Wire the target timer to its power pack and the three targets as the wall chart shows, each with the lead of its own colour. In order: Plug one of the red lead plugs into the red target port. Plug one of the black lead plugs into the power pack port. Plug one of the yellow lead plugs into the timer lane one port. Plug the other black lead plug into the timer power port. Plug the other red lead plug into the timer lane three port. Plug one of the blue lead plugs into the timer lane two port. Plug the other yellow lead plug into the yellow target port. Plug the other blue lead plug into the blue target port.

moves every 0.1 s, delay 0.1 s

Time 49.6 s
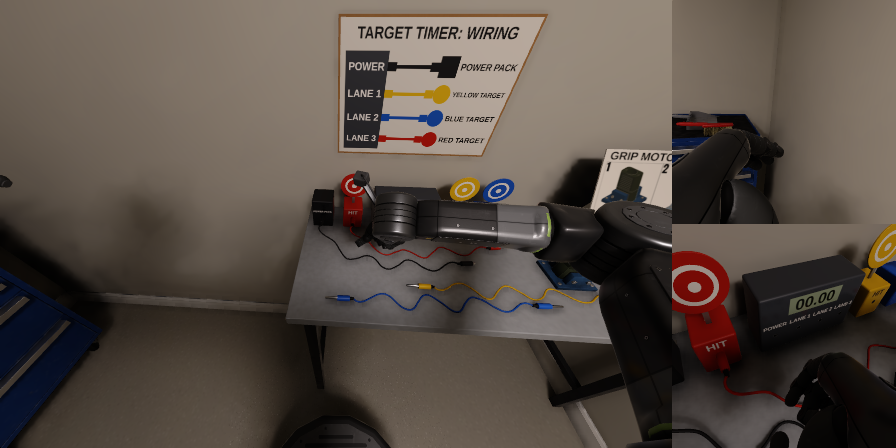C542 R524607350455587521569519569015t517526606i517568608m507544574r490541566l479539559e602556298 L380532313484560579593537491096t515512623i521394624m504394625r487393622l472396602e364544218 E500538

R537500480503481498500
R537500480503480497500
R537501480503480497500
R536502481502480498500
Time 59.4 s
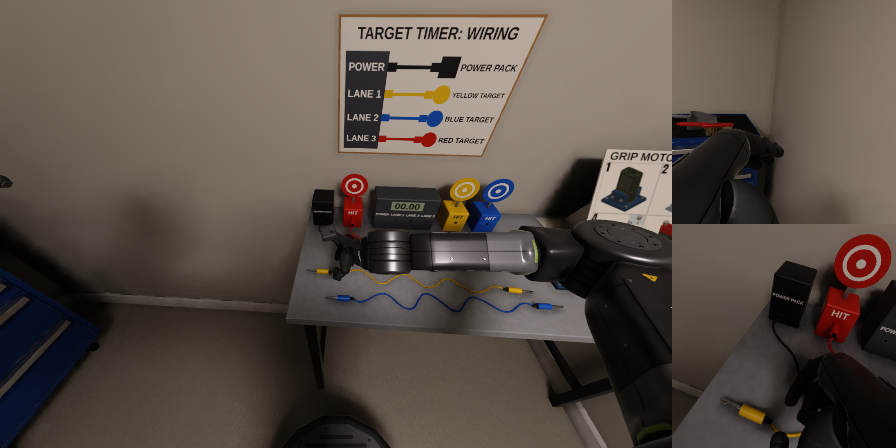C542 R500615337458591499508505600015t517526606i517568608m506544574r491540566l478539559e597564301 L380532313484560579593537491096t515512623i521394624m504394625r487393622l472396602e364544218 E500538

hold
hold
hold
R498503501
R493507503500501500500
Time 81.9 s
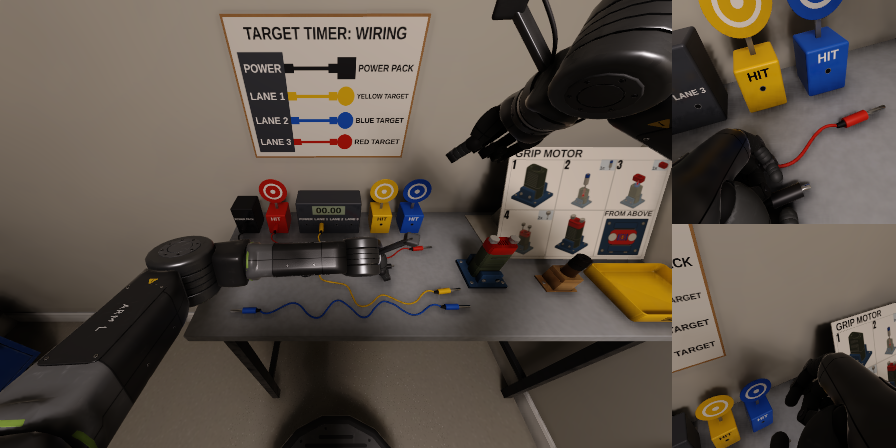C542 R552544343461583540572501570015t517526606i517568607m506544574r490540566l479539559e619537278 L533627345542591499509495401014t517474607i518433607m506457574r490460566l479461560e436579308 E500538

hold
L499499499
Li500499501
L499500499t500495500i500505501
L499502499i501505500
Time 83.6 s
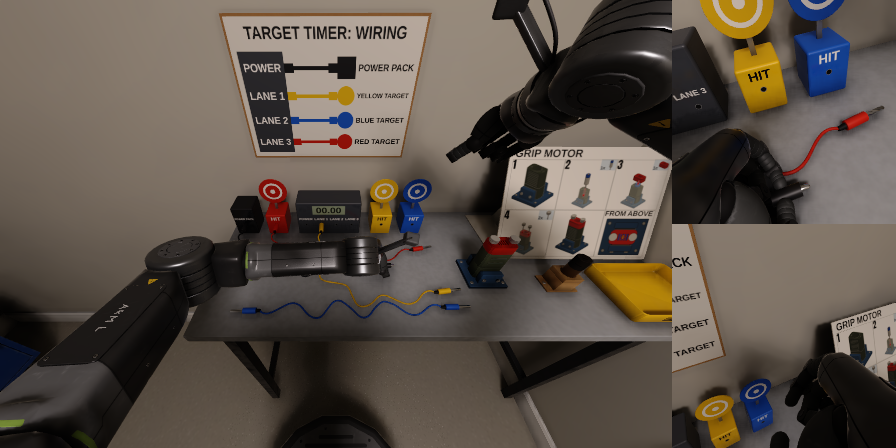C542 R552544343461583540572501570015t517526606i517568607m506544574r490540566l479539559e619537278 L533627345543590499509495401001t518466606i519443607m506457571r490460564l479461557e436580308 E500538

L496488498500498500500m500500497r500500497l500500498
L492482500500495500500t501492497i502508496m500500497r500500497l500500498
L486480501499491499500t500495498i501506497m500500497r500500497l500500498
L480481502498487498500t500496498i500505498m500500497r500499497l500499498
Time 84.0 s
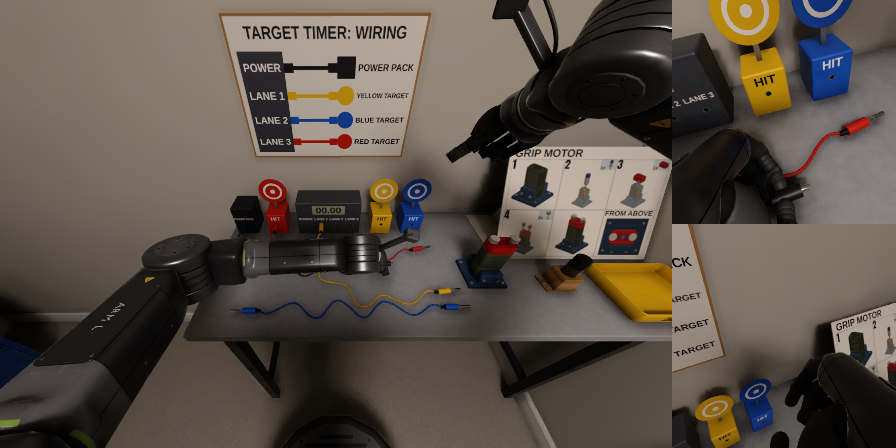C542 R552544343461583540572501570015t517526606i517568607m506544574r490540566l479539559e618537278 L532623345543590500512495401001t518466606i519443608m506457568r490460560l479461554e435578308 E500538

L475484502497483498500i500505498l500499498e490494500
L472486503497481498500m500499498e490494500
L470490503498480498500t501495498i501506497r500499499l500499499e489496499
L469492503498481498500t501496498i501505497
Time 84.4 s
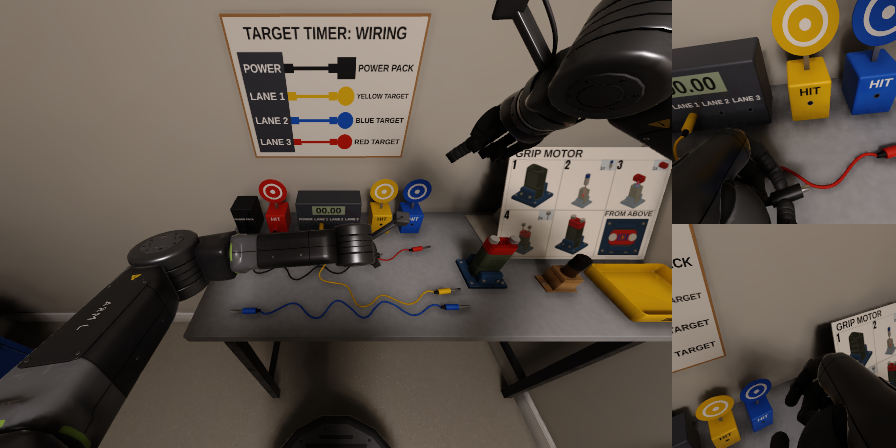C542 R552544343461583540572501570015t517526606i517568607m506544574r490540566l479539559e619537278 L523617346545589507533491406001t517466606i518443608m506456564r490459558l478459552e431576308 E500538

L469493503497481498500i501506497m500499499r499499499
L469495503497481499500i501505497r499499499
L470496503497480499500t500495498i501506497r500499499
L469496503497480499500t500496498r500499499
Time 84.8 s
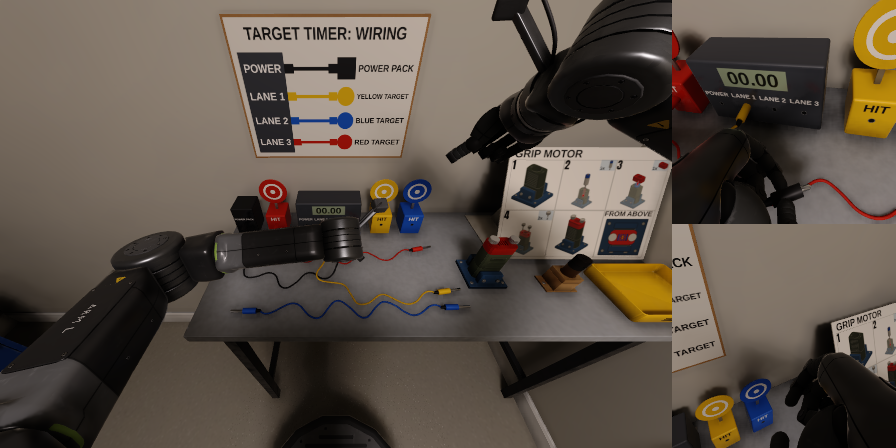C542 R552544343461583540572501570015t517526606i517568607m506544574r490540566l479539559e619537278 L510615348544588517559486420002t518466606i518443608m506455563r490458556l478459551e426577307 E500538

L469498503497481498500i501505497r500499500e490501498
L469500503498481498500e489501497
L469501504498481498500e490502497
L469502503497480498500e491504496
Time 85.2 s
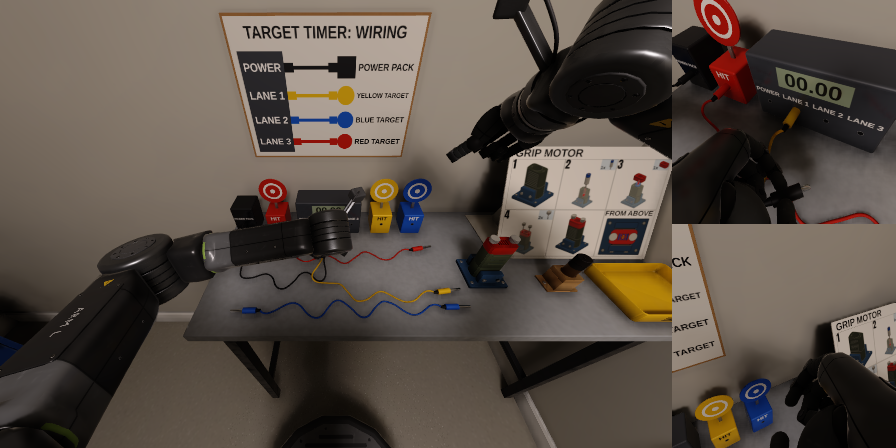C542 R552544343461583540572501570015t517526606i517568607m506544574r490540566l479539559e619537278 L497614350540588525577482439002t517466606i518443608m506455563r490457556l478459551e421577305 E500538

L469503503497480498500
L470503503498481499500
L471503504498482499500
L473503503498483499500
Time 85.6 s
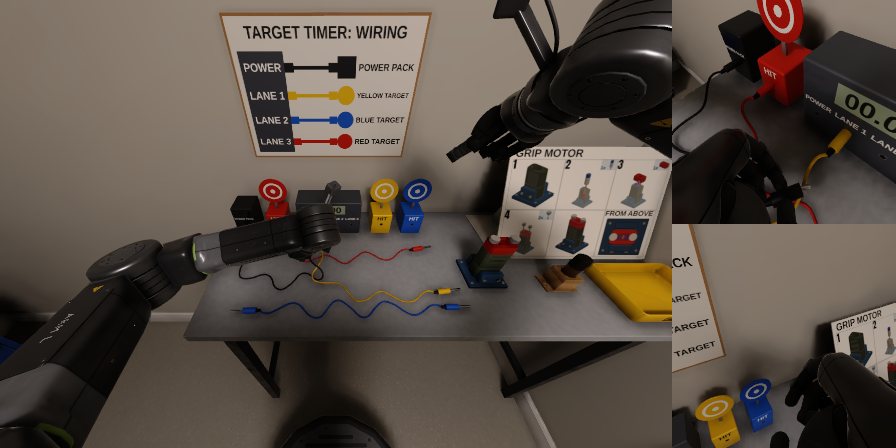C542 R552544343461583540572501570015t517526606i517568607m506544574r490540566l479539559e619537278 L487615352536588531589478460002t517466606i518443608m506455563r490457556l478459551e419579304 E500538

L479501502498487499500
L486500501499491499500
L493500500
hold
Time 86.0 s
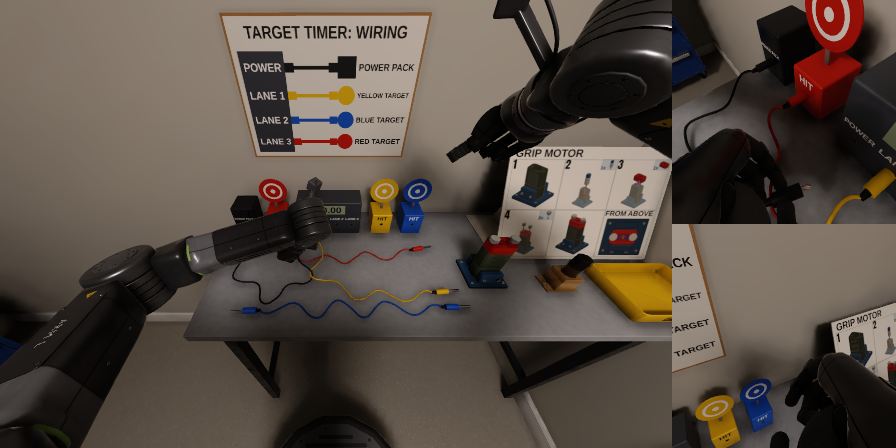C542 R552544343461583540572501570015t517526606i517568607m506544574r490540566l479539559e619537278 L478616353531588535594476478002t517466606i518443608m506455563r490457556l478459551e416581303 E500538

L499499499
hold
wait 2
L499500505500497500500
L499501511499493500500e509496504
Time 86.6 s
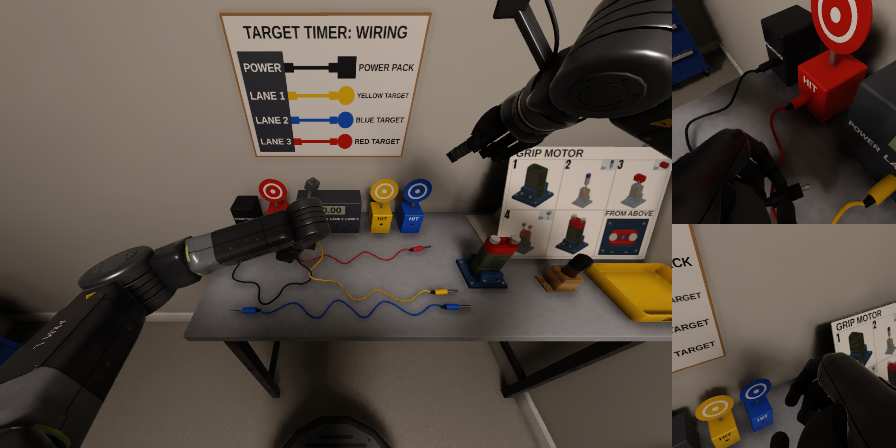C542 R552544343461583540572501570015t517526606i517568607m506544574r490540566l479539559e619537278 L478617354530588536595476480002t517466606i518443608m506455563r490457556l478459551e417581303 E500538

L500502519499489500500
L500503524500487500500
L500504526500487500500
L499503525500489500500t500495498i501506497
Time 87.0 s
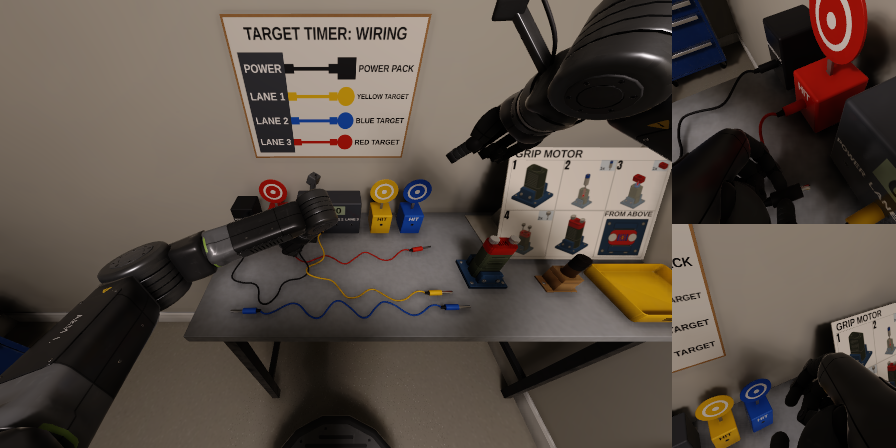C542 R552544343461583540572501570015t517526606i517568607m506544574r490540566l479539559e619537278 L477618362525589539597476494002t517466606i518443608m506455563r490457556l478459551e422580305 E500538

L499501519500493500500t500494497i501507496
L499499512t500495498i501506497
L499498506t500496498i501505497
hold
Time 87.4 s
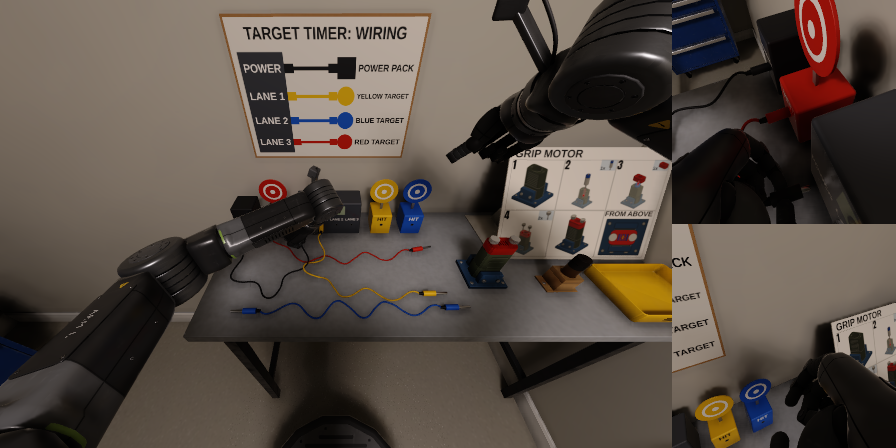C542 R552544343461583540572501570015t517526606i517568607m506544574r490540566l479539559e619537278 L477619369521589540597476502002t517466606i518443608m506455563r490457556l478459551e428579306 E500538

hold
Lm500500501
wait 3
L499499501500498500500
L500498503499497500500
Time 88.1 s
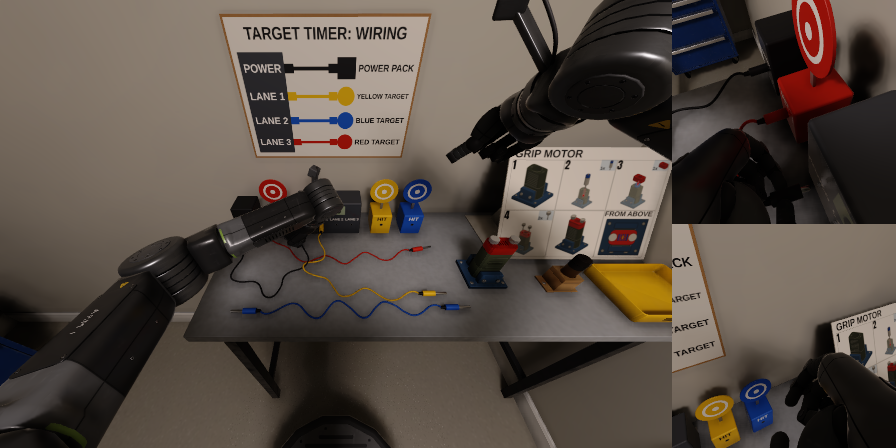C542 R552544343461583540572501570015t517526606i517568607m506544574r490540566l479539559e619537278 L477619369521589541597476502002t517466606i518443608m506455564r490457556l478459551e428579307 E500538

L500498505
L500498505500499500500
L499499505
L499498504
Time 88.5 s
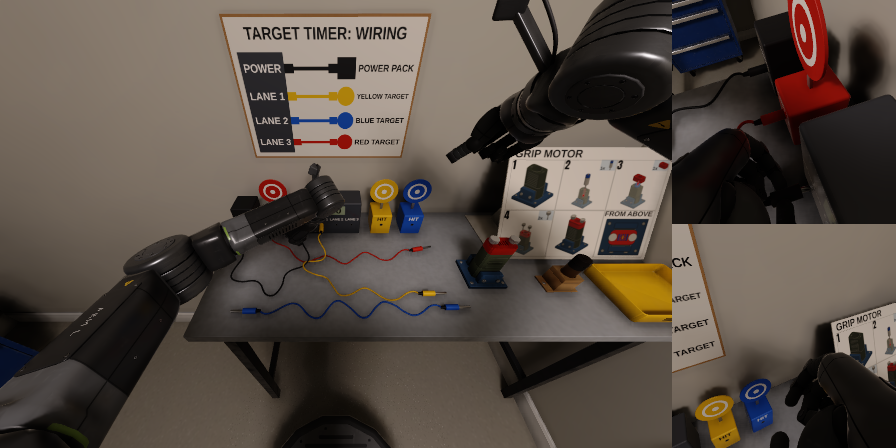C542 R552544343461583540572501570015t517526606i517568607m506544574r490540566l479539559e619537278 L477619372520589541597476505002t517466606i518443608m506455564r490457556l478459551e431578307 E500538

L499498503t501496498i501506497
Lt501495498i501507497m500500499
Lt502494497
Lt502493497i502508496
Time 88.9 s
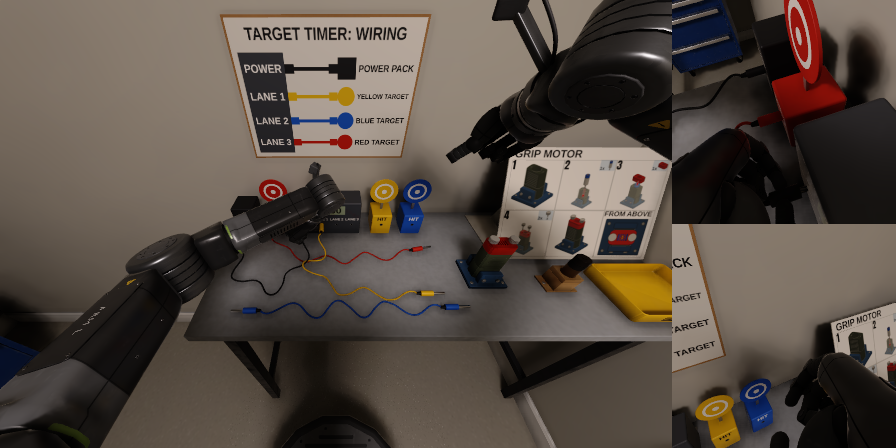C542 R552544343461583540572501570015t517526606i517568607m506544574r490540566l479539559e619537278 L477619373520589541597476505002t516466606i518443608m506455563r490457556l478459551e432578308 E500538

Lt502492496i502509495
Lt503486493i503515491m500501501
Lt504479488i504521486
L499498503t504479487i504521485
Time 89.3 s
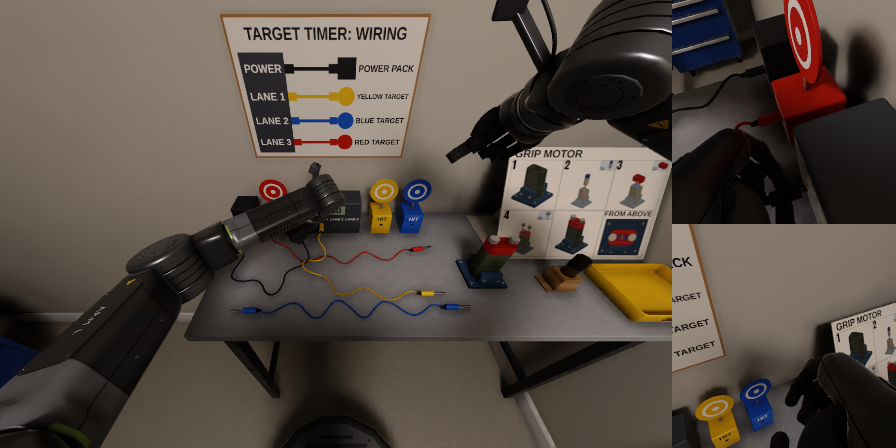C542 R552544344461583540572501570015t517526606i517568607m506544574r490540566l479539559e619537278 L477619373520589541597476505001t516465606i519443608m506455563r490457556l478459551e432578308 E500538

L499498504t504478486m500499499
L499498506i505521484
L499498508
L499498509
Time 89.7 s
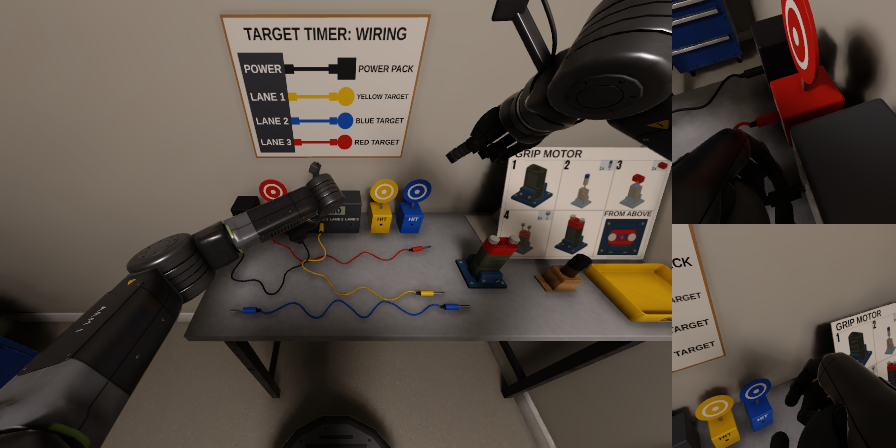C542 R552544344461583540572501570015t517526606i517568607m506544574r490540566l479539559e619537279 L477619373520589541597476505001t516465606i519443608m506455563r490457556l478459551e432578308 E500538

L499498510
L499499509
hold
hold
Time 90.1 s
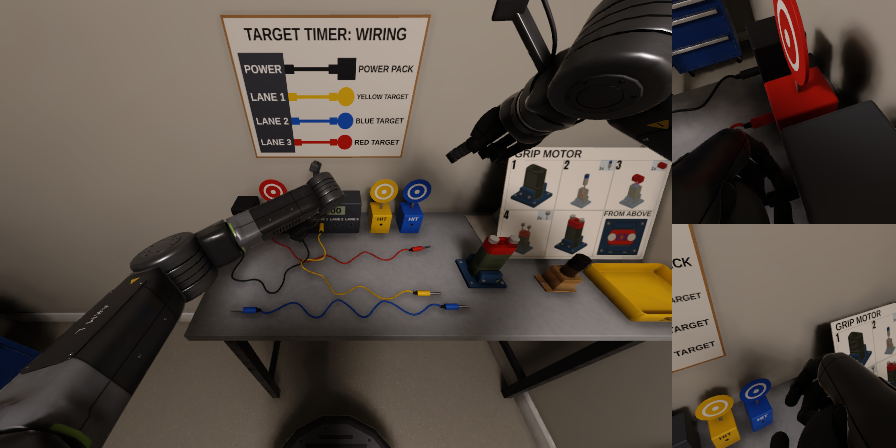C542 R552544344461583540572501570015t517526606i517568607m506544574r490540566l479539559e619537279 L478619375520589540597476505001t515465605i518443608m506455563r490457556l478459551e433578309 E500538

hold
L499498503t504483491i504517489
L499498500t501494497i501507497
L499498499t500501500i500499500e497497501
L499498498t500501500
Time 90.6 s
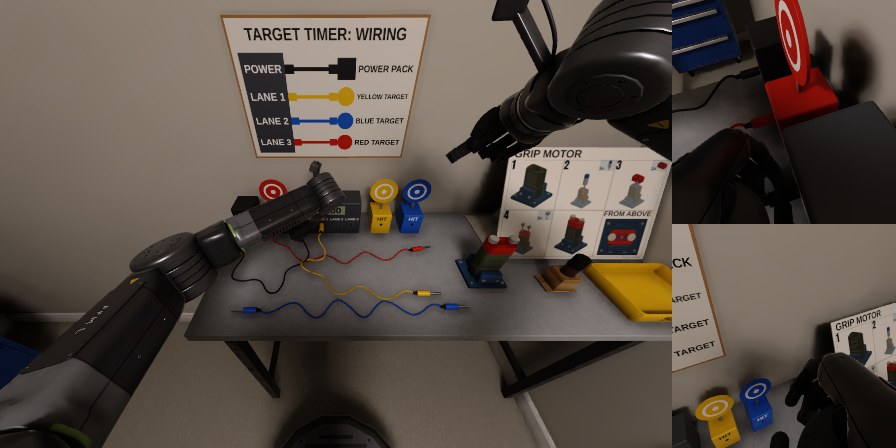C542 R552544344461583540572501570015t517526606i517568607m506544574r490540566l479539559e619537279 L478619375520589541597476505001t515465606i518443608m506455563r490457556l478459551e433578308 E500538

L499497498t500502500i500498500
L499496497t500500499i500501500
L499493496t500504501i500498500
L499492496t501508501i499490499m500501505r500501504l500501503
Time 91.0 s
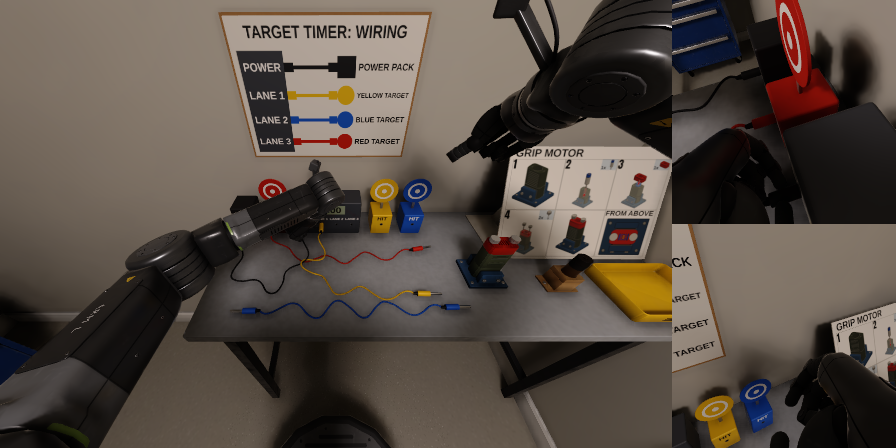C542 R552544343461583540572501570015t517526606i517568607m506544574r490540566l479539559e619537278 L477618374520589541597476505004t515467606i518441609m506455563r490457556l478459551e432576308 E500538

Lt502506500m500501506
Li499494499m500500506r500503504l501503504
Lt501501500i500499500m500500506r500502504l501501504
Li500501500m500501505l501500504
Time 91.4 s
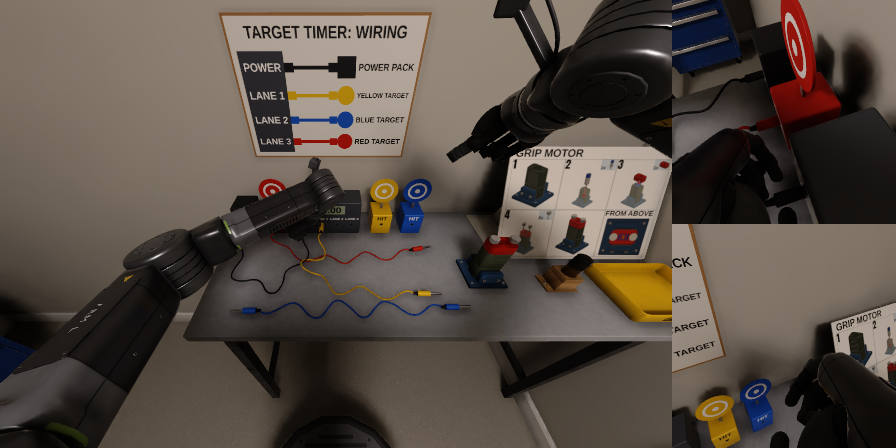C542 R552544343461583540572501570015t517526606i517568607m506544574r490540566l479539559e619537278 L477616373520589541597476505015t517473606i517431608m506455569r490460561l479461555e431576308 E500538

Lr500500502
L499496498r500500502l500500502
L499492496m500500501r500500502
L499486491500501500500
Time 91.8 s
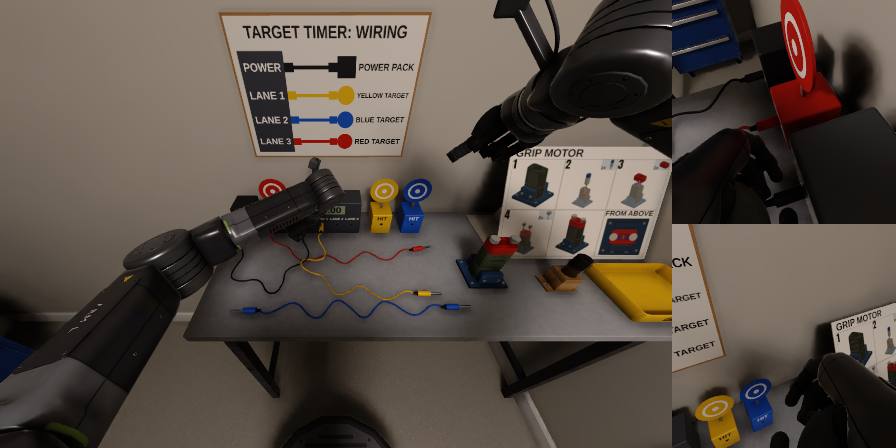C542 R552544343461583540572501570015t517526606i517568607m506544574r490540566l479539559e619537278 L477615373520589541597476505015t517474606i517432608m506457573r490460565l479461559e431576308 E500538

L499482485500504500500
L500481479501508500500
L503484474502513501500
L510490475502517502500e485497497
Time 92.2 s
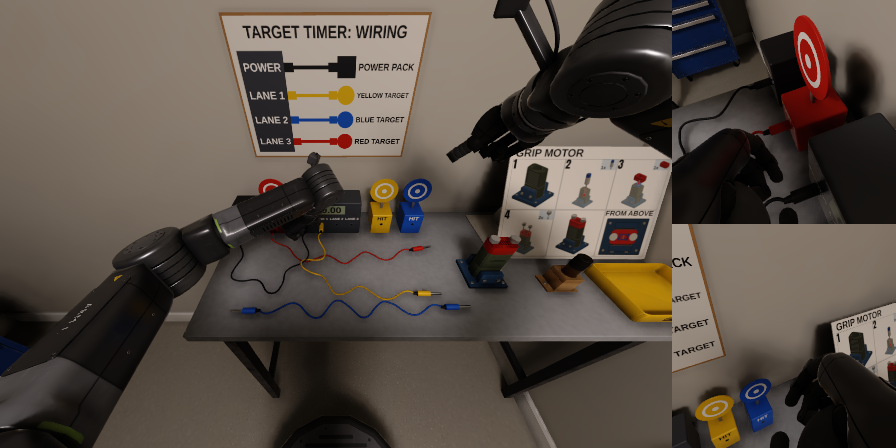C542 R552544343461583540572501570015t517526606i517568607m506544574r490540566l479539559e619537278 L478610368522589540597476500015t517474606i517432608m506456574r490460565l479461559e428575307 E500538

L521494481502520502500e495496500
L530497489502521502500e505496502
L537499494502521502500e512497503
L539498497502521502500e516496504
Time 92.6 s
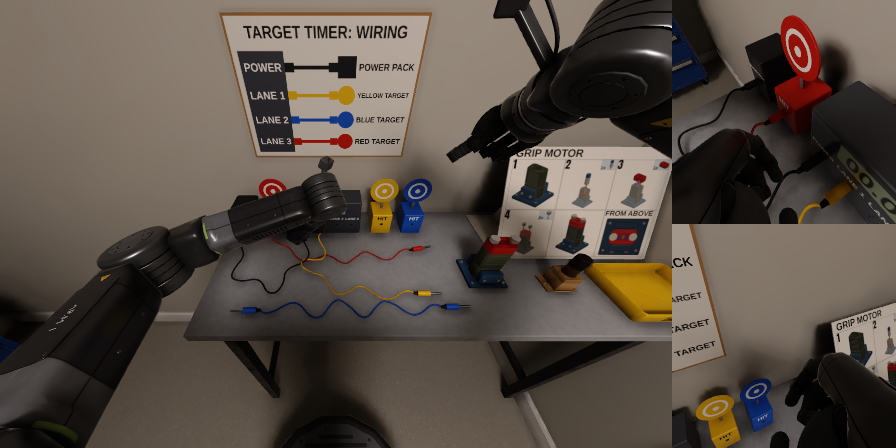C542 R553544343461583540572501570015t517526606i517568607m506544574r490540566l479539559e619537278 L487607360530588536593480471015t517474606i517432608m506456574r490460565l479461559e426573308 E500538

L539498497502521501500e517496504
L539498497502521501500e516496504
L539499497502521501500
L539499497502521502500
